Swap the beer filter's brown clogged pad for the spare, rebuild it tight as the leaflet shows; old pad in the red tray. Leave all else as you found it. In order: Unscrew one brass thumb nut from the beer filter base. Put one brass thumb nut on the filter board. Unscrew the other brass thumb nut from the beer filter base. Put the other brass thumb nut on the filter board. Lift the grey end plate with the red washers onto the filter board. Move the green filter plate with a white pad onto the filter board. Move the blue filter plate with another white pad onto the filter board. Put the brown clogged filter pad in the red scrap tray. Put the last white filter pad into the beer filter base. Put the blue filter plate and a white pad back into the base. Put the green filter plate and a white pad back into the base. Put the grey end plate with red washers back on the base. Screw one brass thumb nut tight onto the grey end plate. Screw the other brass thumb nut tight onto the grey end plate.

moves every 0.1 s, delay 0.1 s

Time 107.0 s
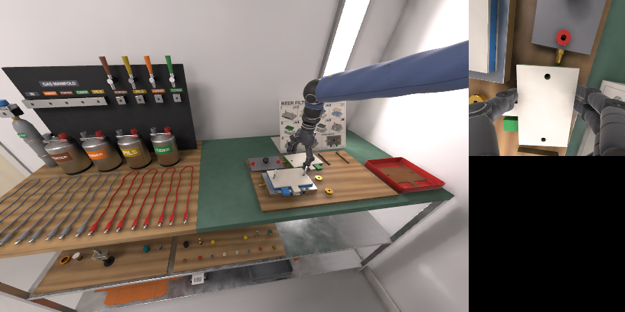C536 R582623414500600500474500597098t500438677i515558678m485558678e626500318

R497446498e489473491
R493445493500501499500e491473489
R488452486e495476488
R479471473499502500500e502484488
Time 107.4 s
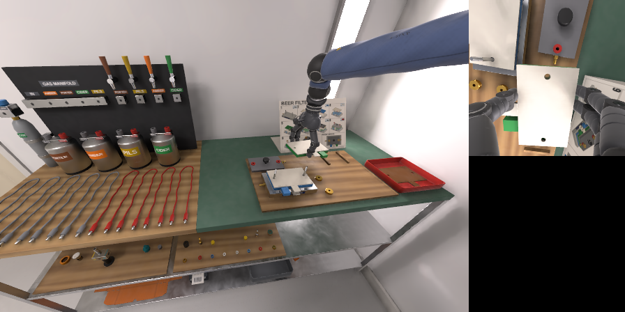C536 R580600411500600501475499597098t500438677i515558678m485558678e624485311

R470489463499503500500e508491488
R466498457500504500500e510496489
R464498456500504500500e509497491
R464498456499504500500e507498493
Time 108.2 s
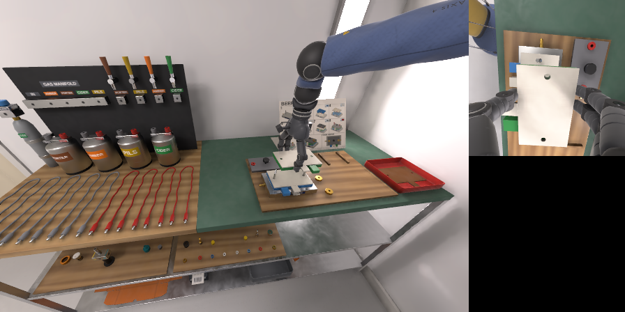C536 R553597377501600501485499599098t500438677i515558678m485558678e630480303

R490509489e502507504
R496508497e502507504
R498502499e501504502
Re501502501
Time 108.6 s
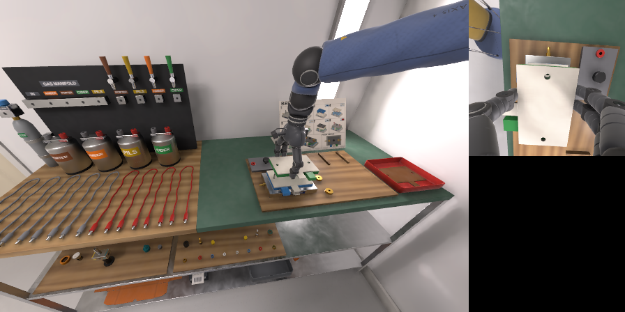C536 R551600374500600500486500599098t500438677i515558678m485558678e630481304

hold
hold
hold
R498500501500500498500
R497501501500500497500
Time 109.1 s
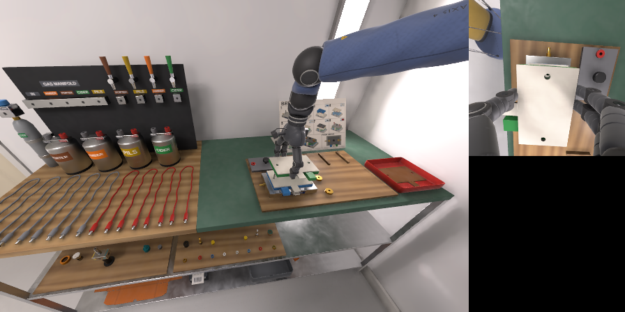C536 R551600374500600500486500599098t500438677i515558678m485558678e629481304

R497502500
R499502499
R500502499
R499501499
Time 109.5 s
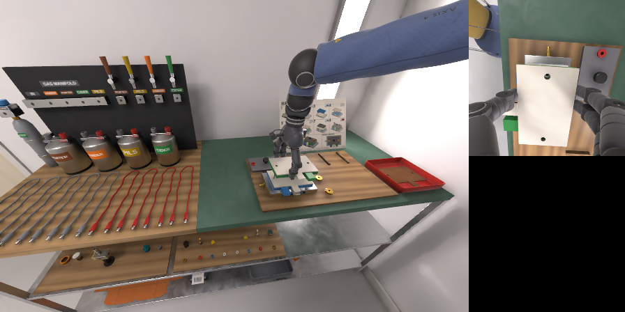C536 R551601374503600500486500599098t500438677i515558678m485558678e628481305

R498502500
R498502500
hold
R499499499
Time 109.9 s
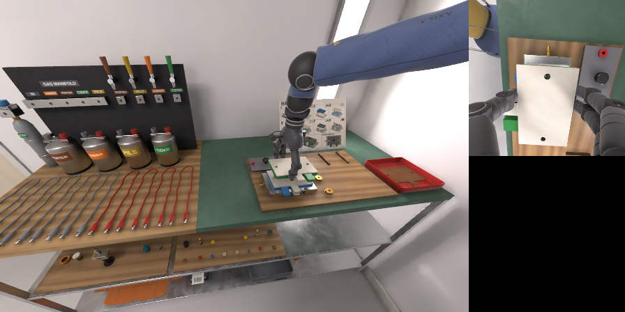C536 R551603374503600500486500599098t500438677i515558678m485558678e628482306

hold
hold
R499504499
R499511499
R499518499e499511509
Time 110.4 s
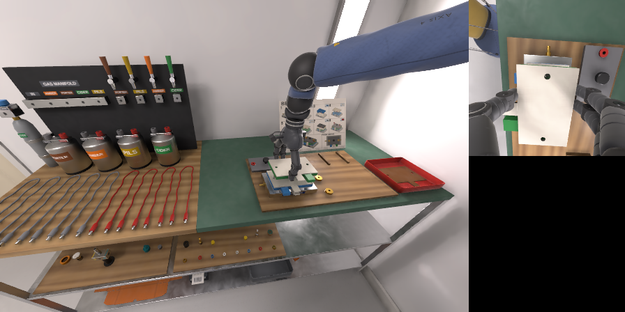C536 R551604374503600500486500599098t500438677i515558678m485558678e628483306

R498522500e499512510
R498519500e500511508
R499513499
R499504499
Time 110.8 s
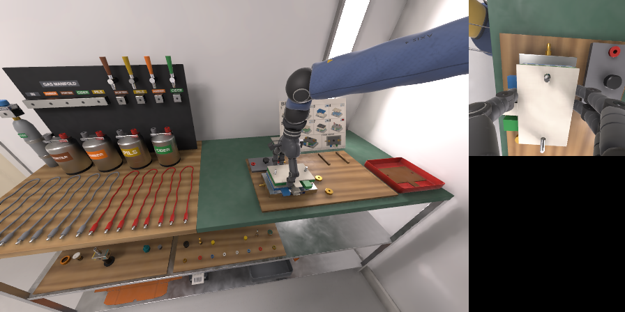C536 R551613374503600500486500599098t500438677i515558678m485558678e628487310

hold
hold
hold
Rt500511500i500491500m500491500
Rt500501500i500500501m500500501
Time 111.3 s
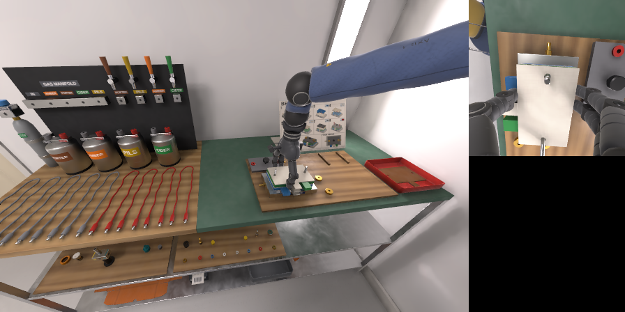C536 R551614374503600500486500599098t500437677i515558678m485558678e628488310

R499495499t500499500i500502500m500502500
R499490499t500498500i500503500m500503500
R498482499t500497500i500503500m500503500
R498478499t500496500i500505500m500505500
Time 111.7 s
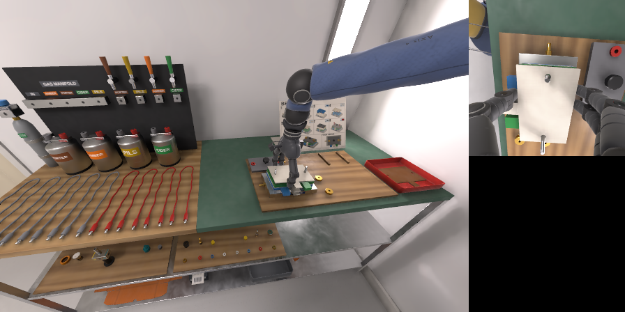C536 R551612374503600500486500599103t500435677i515561678m485561678e629487309

R499485499t500498500m500504500
R499494500
Rt500501500i500501500
hold
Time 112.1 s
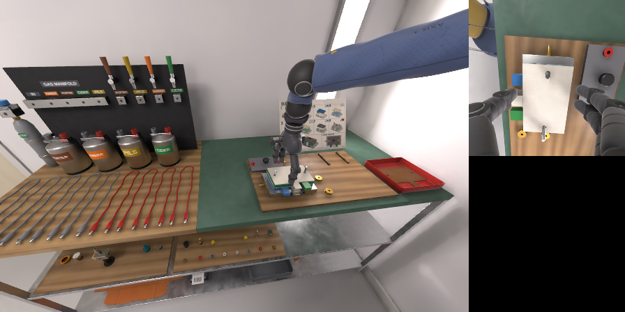C536 R551607374503600500486500599109t500433677i515565678m485565678e628485308

R499497499t500507500i500496500m500496500
R498487499t500513500i500488500m500489500
R497477503t500511500i500488500m500488500e495488495
R493477517t500507500i500488500m500488500e486490503
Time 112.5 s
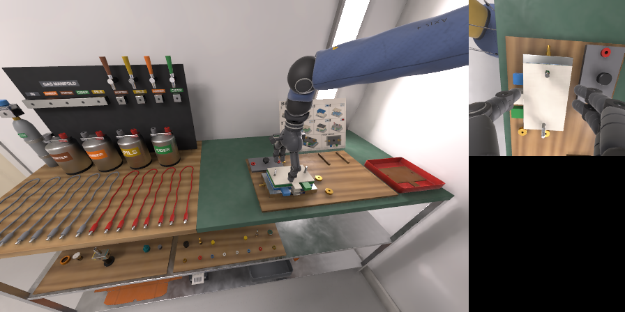C536 R551604374503600500486500599093t500442677i515558678m485558678e628484307

R488485532t500504500i500488500m500488500e478498514
R485494542499500501500t500504500i500488500m500488500e473504522
R485498546t500505500i500495500m500495500e471507524
R485499546501500501500t500511500i500496500m500495500e471509524
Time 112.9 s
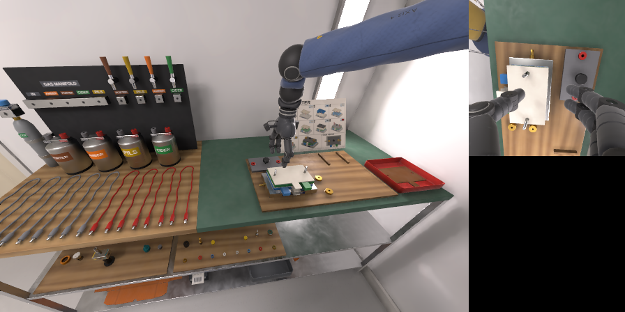C536 R546599389502600499486501599073t500448677i515543678m485544678e620481311

R485500544t500505499i500496499m500496499e471511523
R487509539501500501500t500502500i500498500m500498500e474515523
R488521531t500503500i500498500m500498500
R493533518t500511499i500493499m500493499
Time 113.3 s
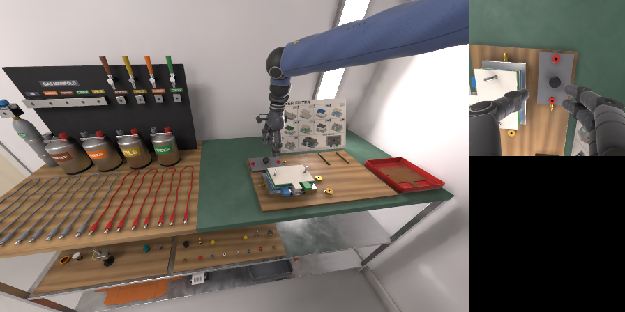C536 R540603408500600498486502599063t500455676i515541678m485541678e605487323

R497536506t500502500i500498500m500498500
R500531499t500499500i500502500m500502500
R499520498i500504501e503512505
R499509499
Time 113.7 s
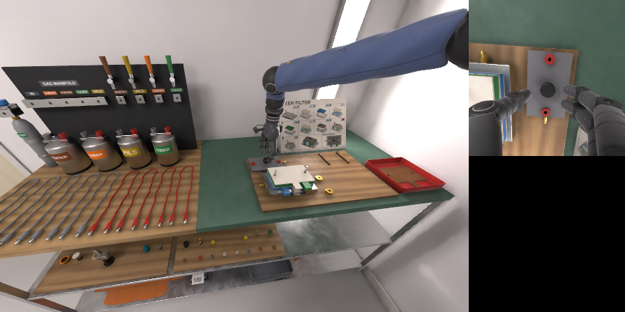C536 R540616410500600499486501599058t500458676i515540678m485539678e605495327

hold
hold
hold
R499506499500501500500t500504500i500496500m500496500
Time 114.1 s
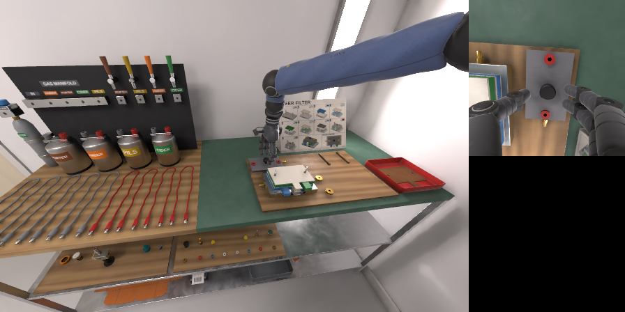C536 R540617410500600500485500599059t500458676i515540678m485540678e605495328

R499512499t500511500i500488500m500488500
R499513499t500511500i500488500
R499509499t500511500i500488500m500489500
Rt500511500i500488500m500489500
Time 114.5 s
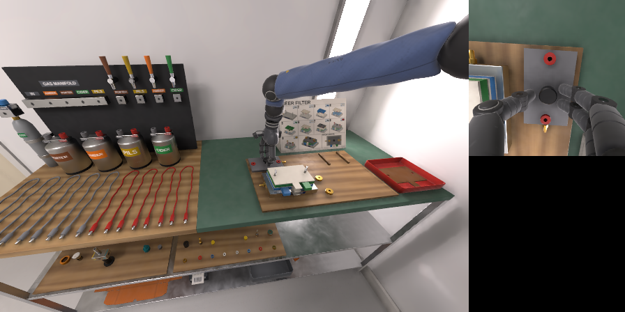C536 R540622410500600499486501599039t500468676i515530678m485530678e606498329

Rt500511500i500488500m500489500
Rt500511500i500492500m500489500
Rt500503499i500495498m500498499
Rt500512494i500488495m500492496
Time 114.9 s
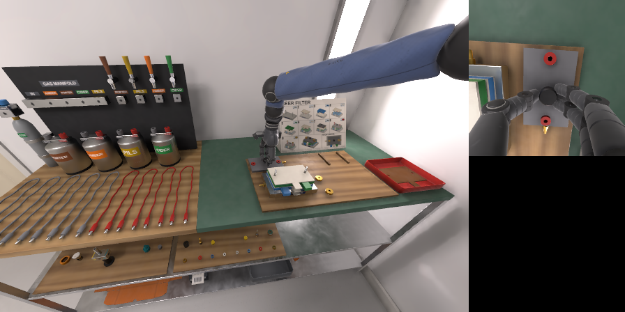C536 R540622410500600500486500599024t500476678i515523680m485522679e606498329

Rt500520490i500482492m500486493
R499497499t500519491i500483493
R499484499t500521492i500482493m500485495
R499469499t500521492i500481493m500484495e497484493
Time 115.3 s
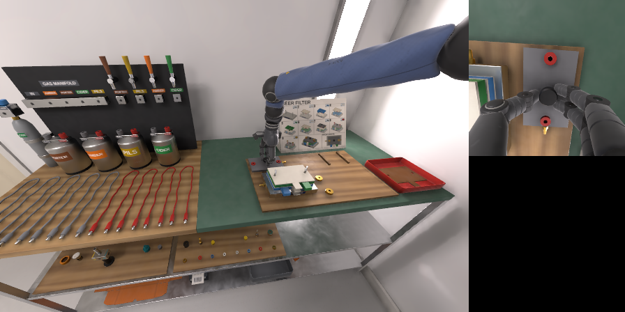C536 R540620409500600499486500599022t500477676i515523678m485521677e606497328

R499455497t500523490i500479492m500483494e496475489
R500447494e497473486
R504446489e502473483
R509454482e508475480
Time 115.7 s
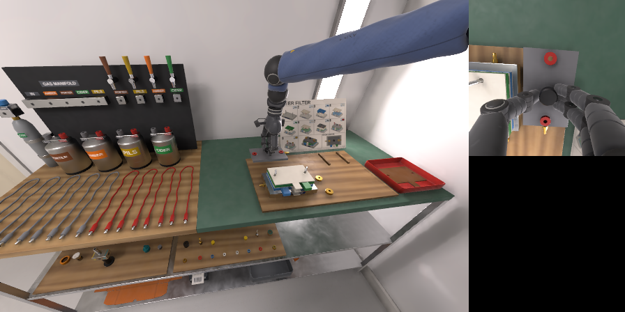C536 R540603408500600500486500599022t500477676i515522678m485521678e606489324

R515471469e522482477
R521488457e534491475
R525496452e539495472
R525498452499499500500e538497472
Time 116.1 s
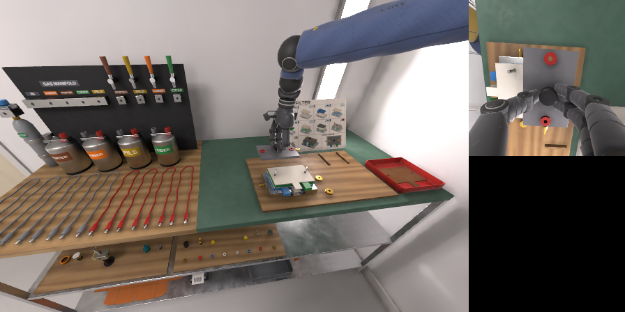C536 R550593391500600500486500599022t500477676i515522678m485521678e620479309

R522498454e535497472
R519499459
R512504472
R505508487
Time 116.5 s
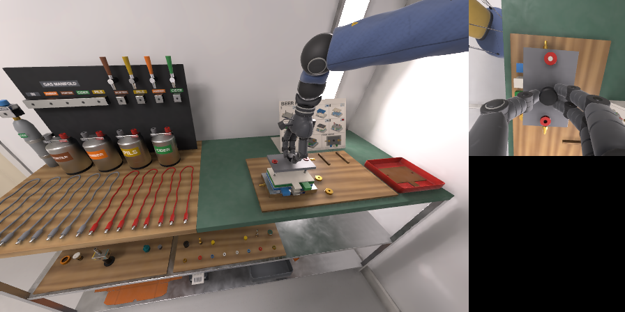C536 R558593376500600500485500599022t500477676i515522678m485521678e631478300

R500507497
hold
hold
hold
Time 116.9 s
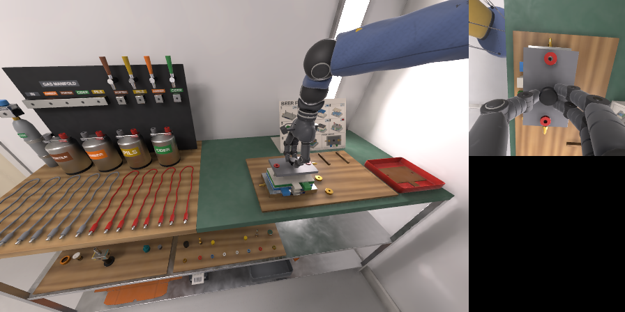C536 R558596374500600499486501599022t500477676i515523678m485521678e633480299

hold
R499500499
R499502499501499499500
R499502499
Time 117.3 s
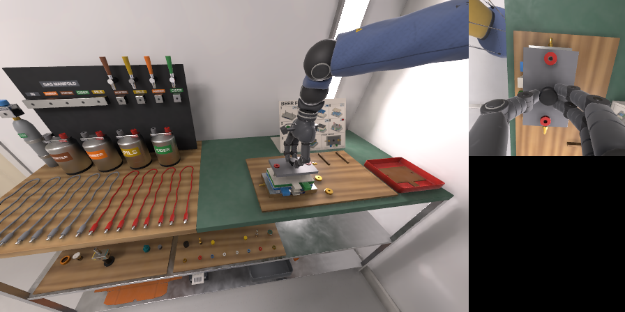C536 R559597374500600500485500599022t500477676i515523678m485521678e634480300

R498501499
R498501500
R498501500
R499502499
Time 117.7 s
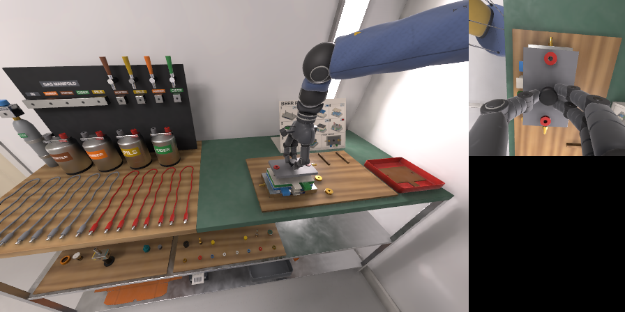C536 R559598374501600500485500599022t500477676i515523678m485521678e634480300

R499502499
hold
hold
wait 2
R498500499
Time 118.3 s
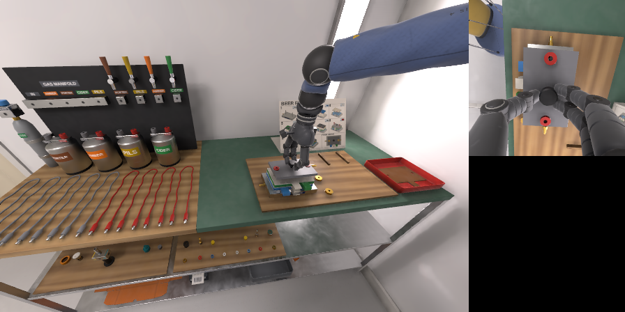C536 R559599374501600500485500599022t500477676i515523678m485521678e634481300

R498502500
R499503500
R499503500
R499503499
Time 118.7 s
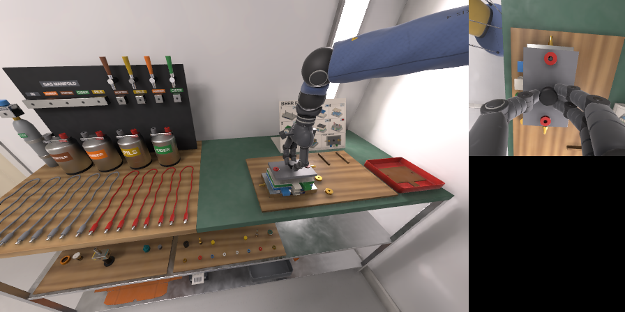C536 R559601374501600500485500599022t500477676i515523678m485521678e634483301

R498504499e501503501
R498506499e502504502
R499507499e502506503
R499507499e503506503
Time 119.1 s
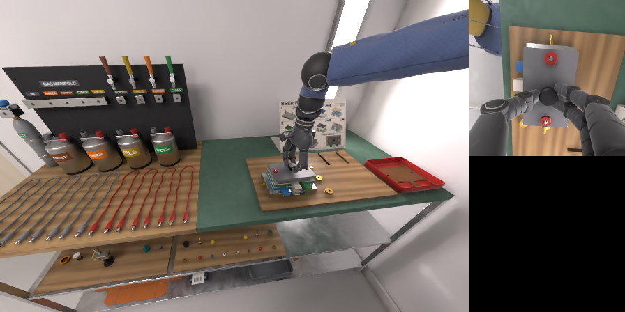C536 R558603374501600500485500599022t500477676i515523678m485521678e634483302

R499505499e503506502
R499501499e502504501
R499499499e502502500
Re501502501
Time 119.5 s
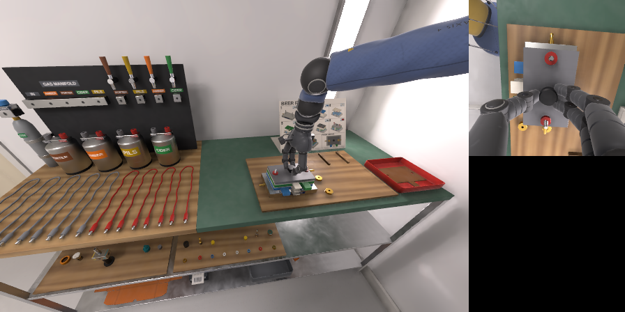C536 R559606374501600500485500599022t500477676i515522678m485521678e634485303

hold
R499500500t500517493i500484494m500487495
R499499500t500506498i500494498m500495498
Rt500499500i500501500m500501500
R498498499t500498500i500502500m500502500
R499495499t500497500i500503500m500503500
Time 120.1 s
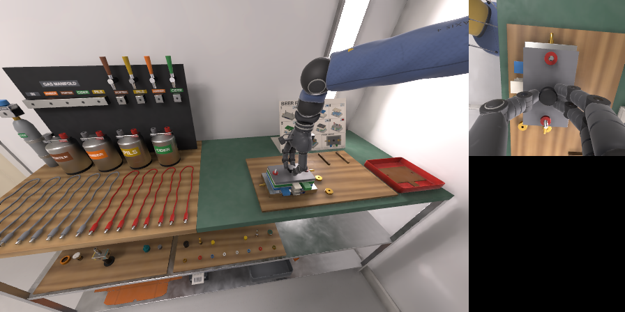C536 R559606374501600500485500599025t500475676i515523678m485522678e634485303

R500484500500497500500t500497500i500504500m500504500
R502473500500490500500t500488500i500513499m500513500e499485489
R508477501500476500500t500488500m500513500e500484487
R514487503500463500500i500509500e501487488
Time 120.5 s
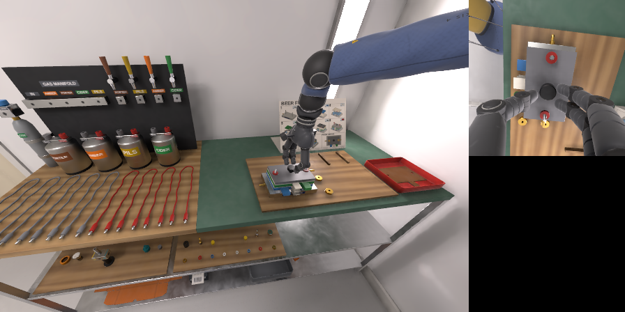C536 R559600374501600500478500598036t500470676i515529678m485528678e634481300

R518495504500457500500e502491490
R518497504500456500500e501492491
R517499504500455500500e501492492
R517498504501455499500e500492492
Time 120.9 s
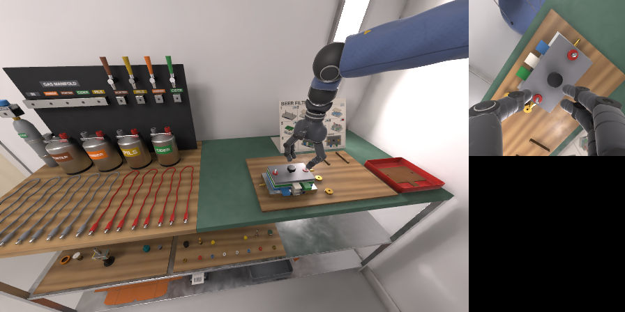C536 R567597376500600500427500569054t500461676i515538678m485537678e634476295

R517498504501455499500e499492493
R517499503500455499500e498492493
R517498504500455500500e498491493
R518499504500456500500e498492494
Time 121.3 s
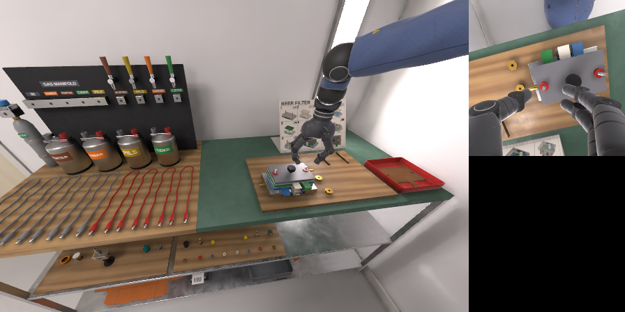C536 R574597378500600500400500509054t500461676i515538678m485538678e634472292

R518498504501456500500e496490494
R517499503501455499500e489485494
R517499503501454499500e487485494
R517498504500454499500e489488496
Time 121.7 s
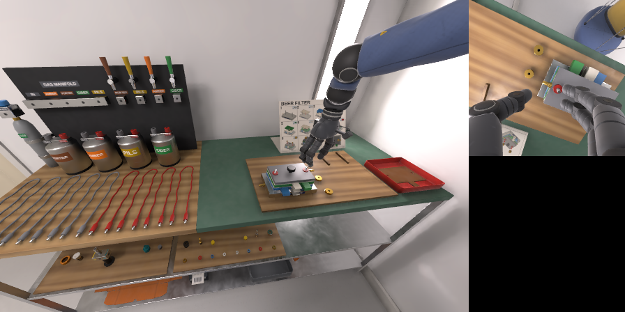C536 R582597380500600500416500445054t500461676i515538678m485538678e631466288

R518499504500453500500e492491497
R519500504501453500500e492491498
R518507504501455500500e500501502
R516520503501460500500e517521509
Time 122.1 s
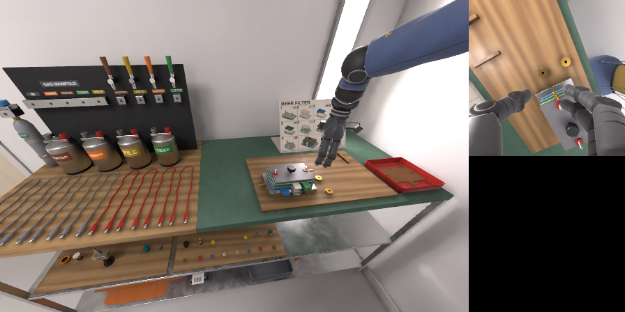C536 R591598382500600500470500404054t500461676i515538678m485538678e626461286

R511535502500470500500e532542516
R506545501500485499500e539555520
R501544500e536556519
R499532499e528546513
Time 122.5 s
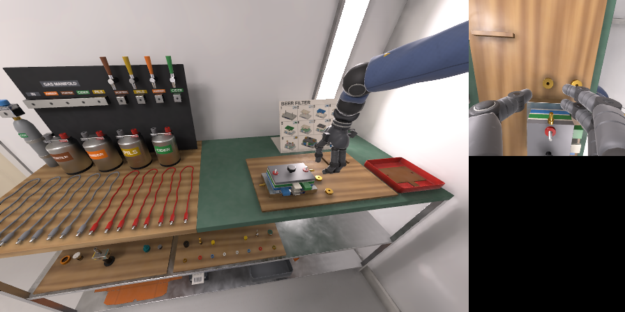C536 R596611383499600499514500401054t500461676i515538678m485538678e637475292

R498518499e518531508
hold
R498500499
hold
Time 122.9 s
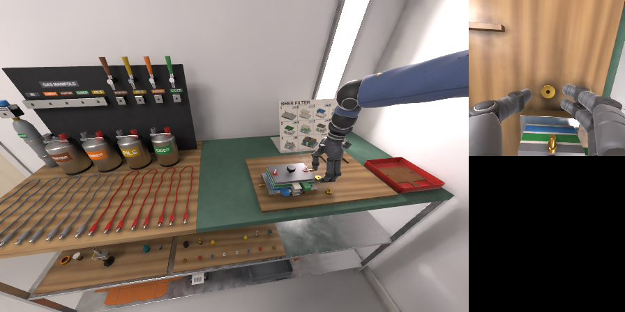C536 R596621383500600500514500401054t500461676i515538678m485538678e645488295

hold
R499506499t500507501i500492500m500493501e508515503
R499512499t500511501i500488500m500489501e514525504
R500512499t500512500i500488500m500488500e511522504
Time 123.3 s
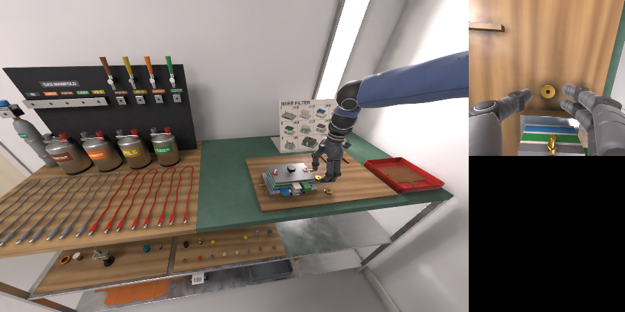C536 R596622383500600500514500401051t500462676i515537678m485536678e646490296

R500508499500500500500t500513500i500487500m500487500e505512503
Rt500513500i500487500m500487500
Rt500505500i500496500m500496500
R498500499t500506497i500496498m500495498
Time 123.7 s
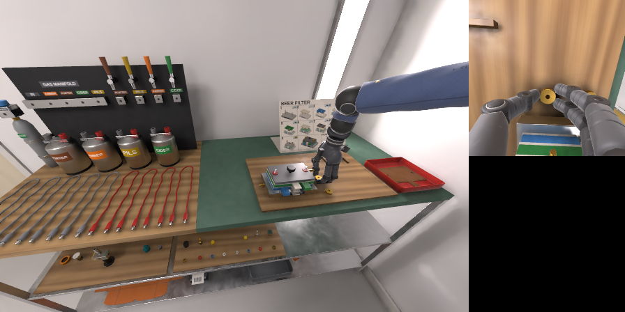C536 R596626383500600500514500401021t500478677i515521679m485521679e648495296

Rt500513493i500491495m500490495
Rt500519491i500487494m500486494
hold
R498497500t500517493i500486495m500485494
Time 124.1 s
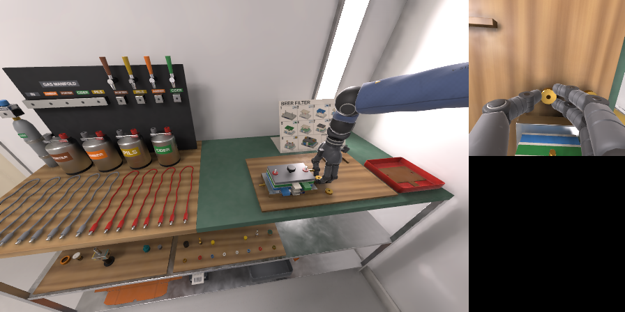C536 R596626383500600500514500401017t500480676i515520677m485520678e649495296

R498486500500497500500
R498472500500494500500m500485495
R498458499501487500500
R497451498500481500500e490471487
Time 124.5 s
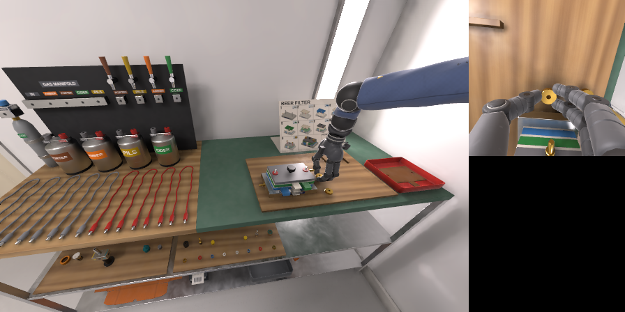C536 R596621383500600500518500402017t500480675i515519677m485520678e648492295

R493448498500477500500e485467488
R486452498500475500500
R472468496500474499500
R458485493500475499500
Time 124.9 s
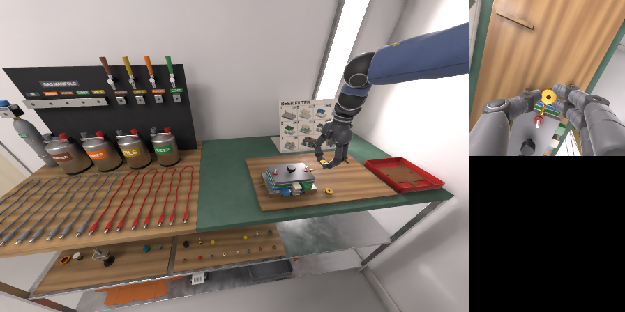C536 R593601382499600500549501413017t500480675i515519677m485520678e643479289

R449495491499476500500
R448498490499477500500e478491514
R447498490500477500500e476491514
R447498490500477501500e476492514
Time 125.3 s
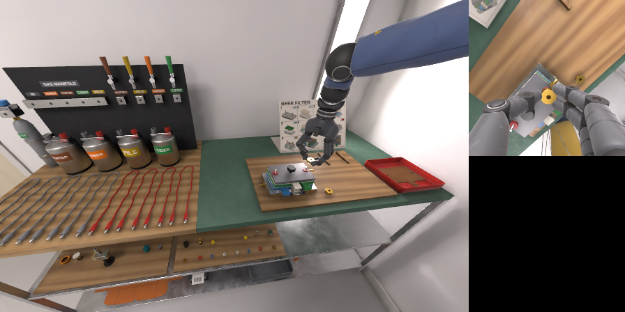C536 R574597379500600500576500435017t500480675i515519677m485520678e634473293

R448499490500477501500
R449499491500477501500
R452500491500478500500
R457500492500481501500
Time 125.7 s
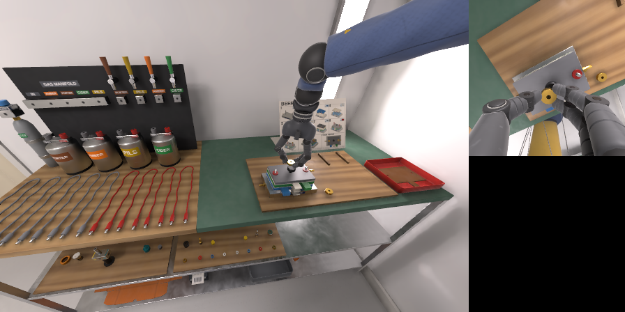C536 R553597375500600500594500465017t500480675i515519677m485520678e622469299

R473505495500489501500
R489510498500496501500
R498508499e499504504
R499502499e499501501
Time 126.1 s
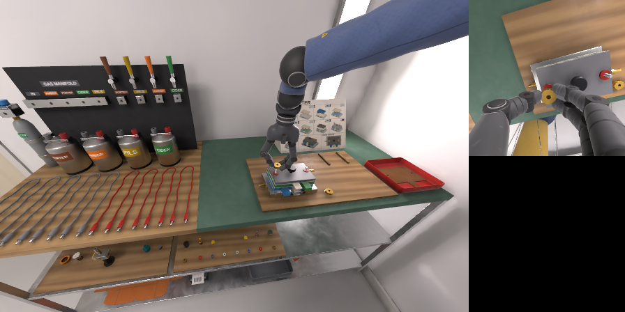C536 R541600373500600500599500483017t500480675i515519677m485520678e616469303

R498498499500500500500e500501501
hold
hold
R499500499
